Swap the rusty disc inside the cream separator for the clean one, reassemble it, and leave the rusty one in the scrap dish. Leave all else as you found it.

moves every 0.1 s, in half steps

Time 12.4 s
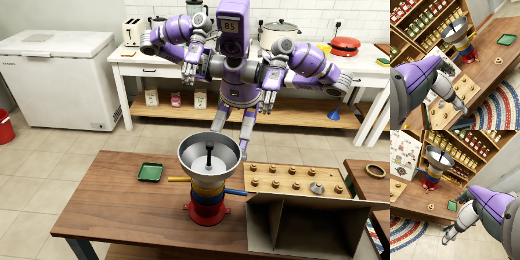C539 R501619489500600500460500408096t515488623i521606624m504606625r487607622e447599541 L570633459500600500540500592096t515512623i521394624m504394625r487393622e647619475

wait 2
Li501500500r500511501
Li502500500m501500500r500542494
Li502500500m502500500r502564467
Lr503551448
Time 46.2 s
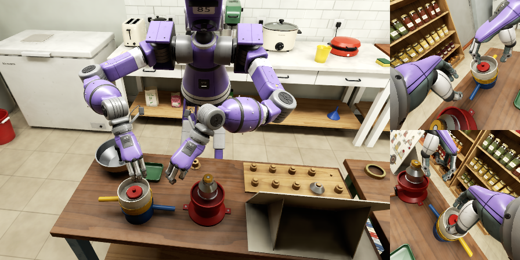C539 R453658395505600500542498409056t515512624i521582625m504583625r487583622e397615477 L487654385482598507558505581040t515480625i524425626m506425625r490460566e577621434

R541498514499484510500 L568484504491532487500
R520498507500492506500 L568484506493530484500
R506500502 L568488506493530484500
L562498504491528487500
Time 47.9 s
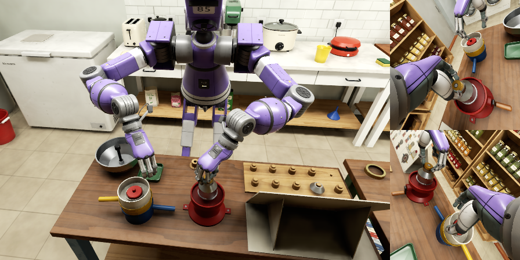C539 R459658397500600500549500413056t515512624i521582625m504583625r487583622e399614475 L510661386500600500583500556027t515475625i524434626m506434626r490460566e593620440

Lt500498499i500499500m500500499
Lt501488496i499501498m500503496r500500498
Lt502477492i498506496m500508494r500500497
Lt503473491i498511497m500510496
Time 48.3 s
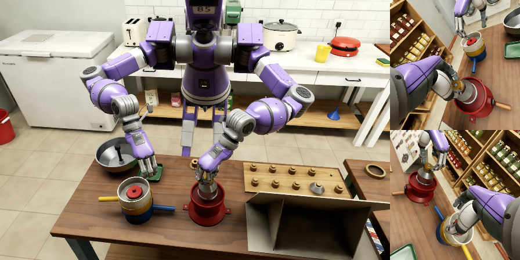C539 R459658397500600500549500413056t515512624i521582625m504583625r487583622e399614475 L511661386500600500583500556024t514473624i523434624m506435624r490460564e593620440

Li499510497r500500497
Lt503474491i499512497m499512496r500500497
hold
Lt504474491r500500497
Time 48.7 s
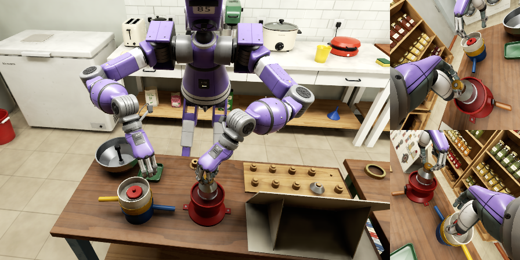C539 R459658397500600500549500413056t515512624i521582625m504583625r487583622e399614475 L511661386500600500583500556023t514473624i524435625m505436624r490460561e593620440

hold
L498498500500494500500
L498498500500468500500r500499498
L498500500500438500500e498498498
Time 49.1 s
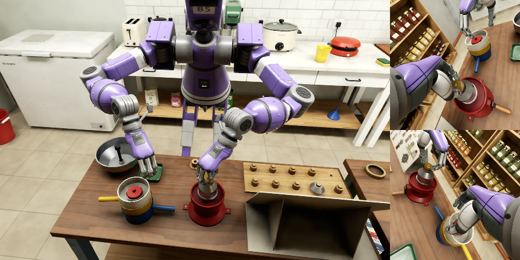C539 R459658397500600500549500413056t515512624i521582625m504583625r487583622e399614475 L511661386500600501573500569023t514473624i524435625m505436624r490459558e593620440

L498500500500426500500
L498498500500422500500m500510497r500499498
L498498500500422500500
L498500498498426500500
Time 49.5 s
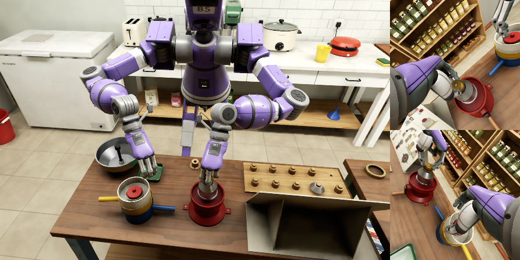C539 R459658397500600500549500413056t515512624i521582625m504583625r487583622e399614475 L511661386500600501524500597023t514473624i524435625m505436625r490458556e588621438

L498500498498454500500
L498498498500482500500
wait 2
Lt503480494i498509498m500508497r500499500
Lt501493498i499503499m500503499
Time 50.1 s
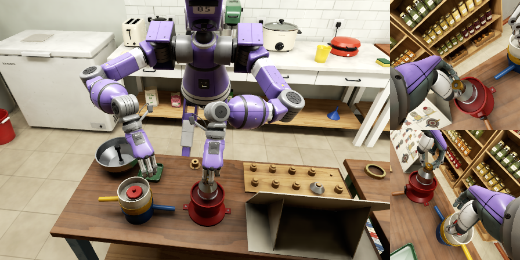C539 R459658397500600500549500413056t515512624i521582625m504583625r487583622e399614475 L511661386500600500510500600024t514474624i523435625m505436625r490457556e584623437

Lt500501500i500499500m500499500r500501500
L498500500t500501500r500501500
Lt500501500i501498500m500498500
Lt500501500i500497500m500497500
Lt501505500i500494500m500493500r500500502
Lt501510500i500488500m500488500r500501505
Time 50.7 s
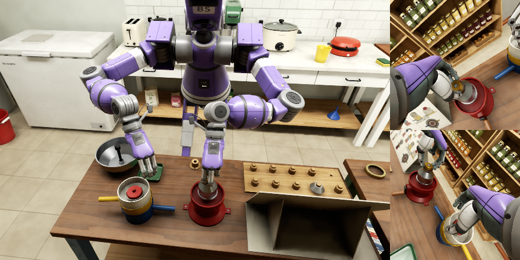C539 R459658397500600500549500413056t515512624i521582625m504583625r487583622e399614475 L510661386499600500510500600031t514477624i524431625m505432625r490458556e584623437

Lt501513500i500486500m501486500r500501507
Lt500509500
Lr500501505
Lt500501500m500498500
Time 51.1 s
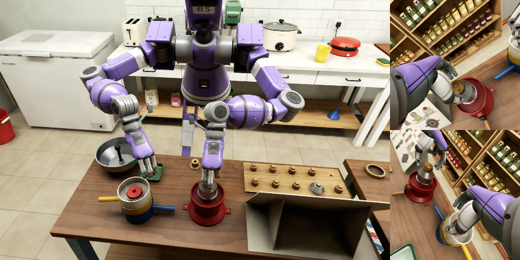C539 R459658397500600500549500413056t515512624i521582625m504583625r487583622e399614475 L510661386500600500510500600057t514489624i524418625m506418625r490460563e584623437

hold
Lr500500501
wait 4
L500500498
L500500492
L499500488
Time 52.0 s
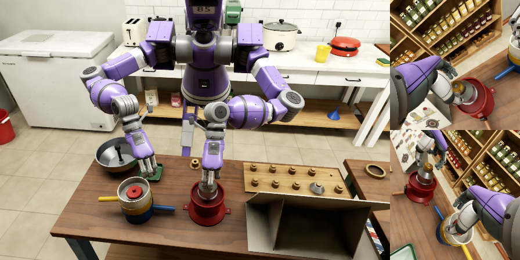C539 R459658397500600500549500413056t515512624i521582625m504583625r487583622e399614475 L510661386500600500510500600057t515489624i524417625m506417625r490460566e584623437

L499500486
L499500486
L497500484
L495500482
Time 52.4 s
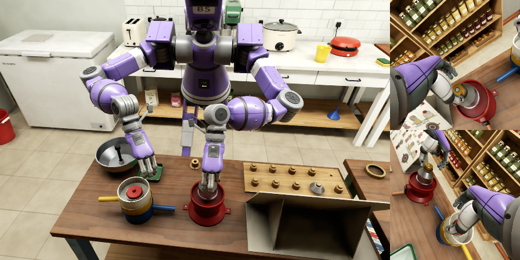C539 R459658397500600500549500413056t515512624i521582625m504583625r487583622e399614475 L510661383500600500510500600058t514491624i524417625m506417625r490460566e582622436

L485498483e483490491
L477498483t501495500
L476500475t503492500
L486500465t503489500
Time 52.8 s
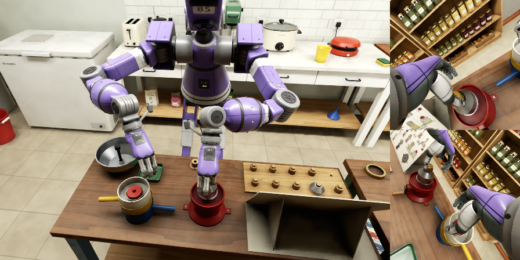C539 R459658397500600500549500413056t515512624i521582625m504583625r487583622e399615475 L506661379500600501510499599065t515497624i524417625m506417625r490460566e578621434

L502500462t501487500
L516498467t498488500
L527498478t496492500
L532500492t496499500
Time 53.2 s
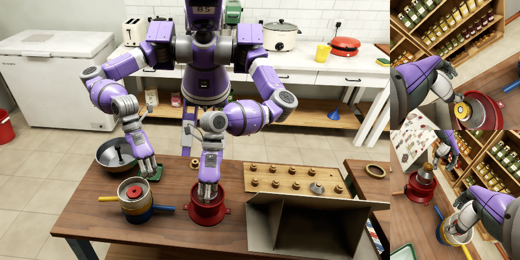C539 R459658397500600500549500413056t515512624i521582625m504583625r487583622e399615475 L508660372500600500510500600052t516484624i524417625m506417625r490460566e577620434

L531502510t498504500
L523500523t499505500
L512500531t500507500
L498502536t500509501
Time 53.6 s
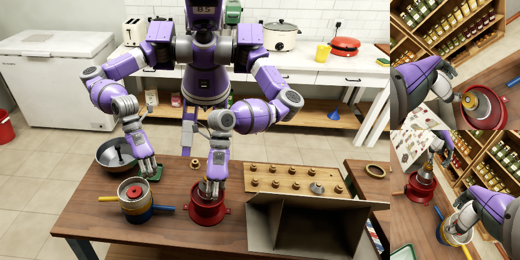C539 R459658396500600500549500413056t515512624i521582625m504583625r487583622e399615475 L514660376500600500510500600049t513481623i524417625m506417625r490460566e583621436

L482502535t503511501
L471502526t505512501
L463500510t509509501e475496489
L463500492500500500500t510502500
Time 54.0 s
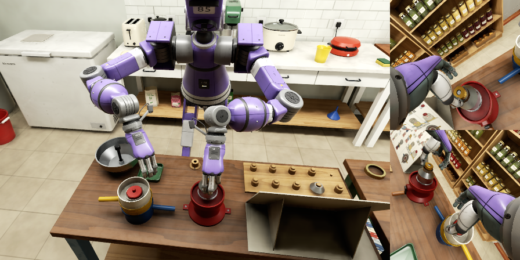C539 R459658397500600500549500413056t515512624i521582625m504583625r487583622e399615475 L509661381500600500510500599065t511497624i524417625m506417625r490460566e581622436

L473500478t509497500
L484500467t506493500
L500498466t502493500
L514498471t498493500
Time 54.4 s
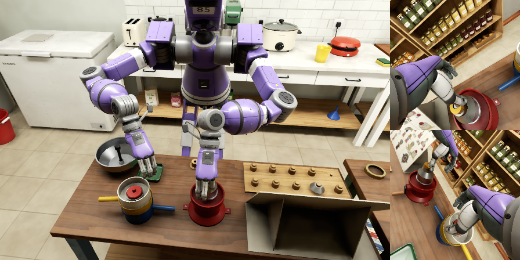C539 R459658397500600500549500413056t515512624i521582625m504583625r487583622e399615475 L506661375500600500510500599062t522494624i524417625m506417625r490460566e576621434

L525500480t496494500
L534502492t493495501
L533502510t493498501
L526502524t492502500
